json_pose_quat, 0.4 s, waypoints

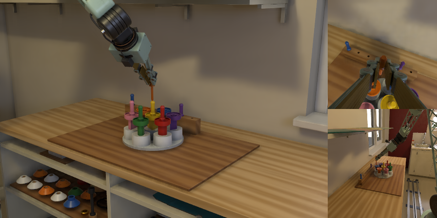R 582 -483 1116, 71 17 -69, 25 -97 1, 13. Base. Camera -573 -1493 1423, 75 61 -27, 63 -78 0
{"arm": {"position": [0.582, -0.483, 1.116], "rotation": [0.044, -0.910, -0.119, -0.394], "gripper": 0.013}, "base": [0.000, 0.000, 0.000]}

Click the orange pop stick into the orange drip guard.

{"arm": {"position": [0.542, -0.474, 1.100], "rotation": [0.050, -0.912, -0.123, -0.388], "gripper": 0.000}, "base": [0.000, -0.001, 0.000]}
